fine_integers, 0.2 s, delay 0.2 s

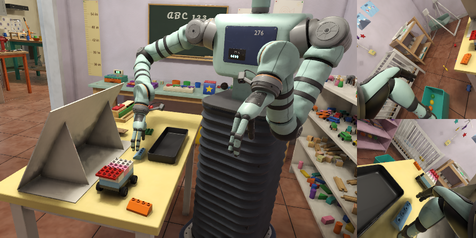R 359 -274 55, 0 -1 -100, 87 49 0, 81, tips 13 -8 104, 18 87 105, 3 87 105. L 471 172 243, 0 0 -100, -100 0 0, 81, tips 13 10 103, 18 -89 104, 3 -90 105. Base. Camera 938 341 457, -75 -57 -33, -61 79 5
35857,-27441,5500,15786,27136,-87,8060,1271,-814,10375,1786,8676,10498,319,8651,10526,47076,17205,24336,22211,-22205,-42,8060,1273,1034,10331,1781,-8904,10426,343,-8953,10525,0,0,0

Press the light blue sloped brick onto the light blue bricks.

35982,-27323,4902,15803,27135,-95,7874,1271,-614,10475,1786,8476,10498,319,8551,10526,47035,17186,24358,22213,-22207,-39,8060,1273,1034,10331,1781,-8904,10426,343,-8953,10525,11,-5,3
